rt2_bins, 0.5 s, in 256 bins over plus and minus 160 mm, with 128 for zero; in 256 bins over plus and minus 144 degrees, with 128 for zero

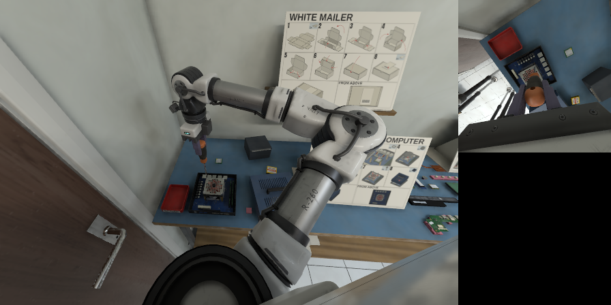R 655 -39 250, 0 -1 -100, 82 -57 0, 31. Base. Head -16 45. Camera 248 -23 622, 68 -20 -71, -28 -96 0

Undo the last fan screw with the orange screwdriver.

0 129 127 122 128 128 117 205 128 128 128 128 128
